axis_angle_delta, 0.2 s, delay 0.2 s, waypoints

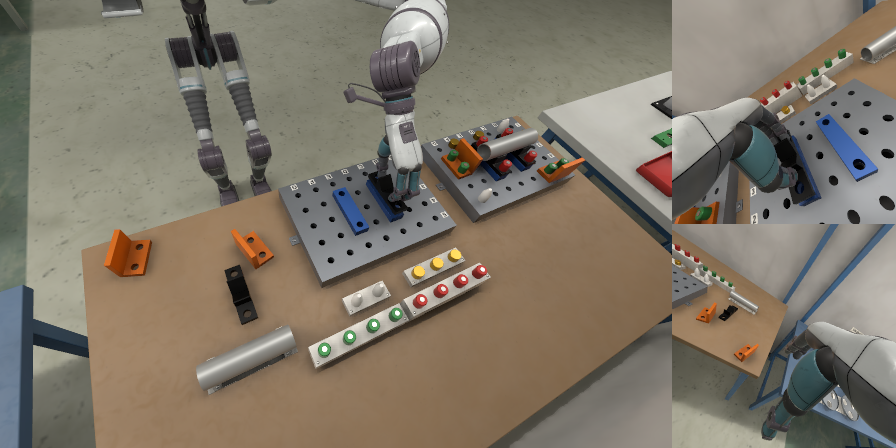R 543 -404 316, 0 0 -100, 100 0 0, 119, tips 21 -14 152, 30 130 154, 6 130 155. L 806 307 113, 1 0 -100, -100 -6 -1, 48, tips 22 -24 153, 33 -92 154, 9 -92 154. Base. Camera 1169 -41 674, -45 27 -85, 38 92 9

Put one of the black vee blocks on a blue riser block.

right position: 0.0 0.0 0.0; rotation: 0.23 0.97 -0.09 0.1; thumb: 0.0 0.0 0.0
left position: 0.0 0.0 -0.4; rotation: 0.96 0.10 -0.27 0.3; gripper: 3.3; thumb: 0.3 -3.1 -0.8; index: -0.1 1.5 -0.3; middle: -0.1 1.6 -0.5
base: 0.0 -0.1 0.0
